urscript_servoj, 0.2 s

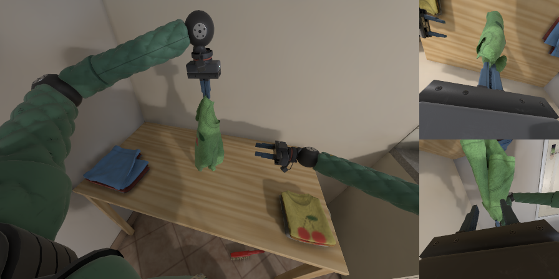R joints 60 57 -82 113 -12 33 -104, 664 -75 1076, 1 100 -4, -100 1 0, 48. L joints 91 48 -70 117 99 -103 -110, 670 168 1308, 4 -8 -100, 1 100 -8, 2. Torso joints 789. Base. Camera 146 20 1556, 73 19 -66, 25 -97 0
servoj([1.0496, 0.9932, -1.4252, 1.9801, -0.2028, 0.5739, -1.8115]) # right
rq_move(144) # right
servoj([1.5851, 0.8338, -1.2141, 2.0414, 1.7303, -1.7986, -1.9179]) # left
rq_move(249) # left
set_torso([0.789])
set_base([0.000, 0.000, 0.0000])

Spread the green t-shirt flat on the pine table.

servoj([1.0508, 0.9941, -1.4252, 1.9819, -0.2030, 0.5730, -1.8104]) # right
servoj([1.6334, 0.8255, -1.2736, 2.0285, 1.7522, -1.8084, -2.0529]) # left
rq_move(255) # left
set_base([0.000, 0.000, 0.0003])
